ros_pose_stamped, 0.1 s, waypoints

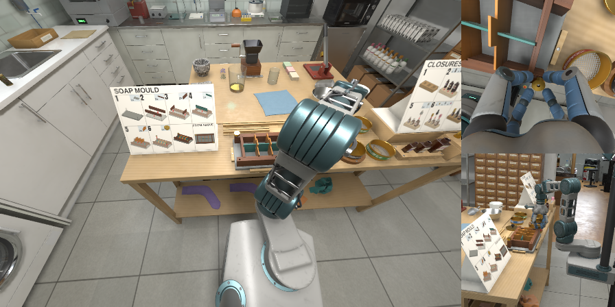R 444 -90 86, 0 0 -100, -30 -95 0, 32, tips 0 -26 158, 26 0 157, 0 26 157, -26 0 157. Base. Camera 13 174 604, 59 9 -80, 15 -99 0
pose: {position: {x: 0.4443, y: -0.0900, z: 0.0859}, orientation: {x: -0.988, y: 0.151, z: 0.001, w: 0.000}}
gripper: {position: 0.0324}
thumb: {thumb_x: 0.0000, thumb_y: -0.0257, thumb_z: 0.1576}
index: {index_x: 0.0256, index_y: 0.0000, index_z: 0.1573}
middle: {middle_x: 0.0000, middle_y: 0.0257, middle_z: 0.1571}
ring: {ring_x: -0.0259, ring_y: 0.0000, ring_z: 0.1574}
base: {forward: 0.0000, left: 0.0000, turn_left: 0.000}

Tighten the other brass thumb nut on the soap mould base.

pose: {position: {x: 0.4447, y: -0.0905, z: 0.0857}, orientation: {x: -0.995, y: -0.096, z: 0.000, w: 0.000}}
thumb: {thumb_x: 0.0000, thumb_y: -0.0254, thumb_z: 0.1574}
index: {index_x: 0.0245, index_y: 0.0000, index_z: 0.1568}
middle: {middle_x: 0.0000, middle_y: 0.0253, middle_z: 0.1573}
ring: {ring_x: -0.0246, ring_y: 0.0000, ring_z: 0.1567}
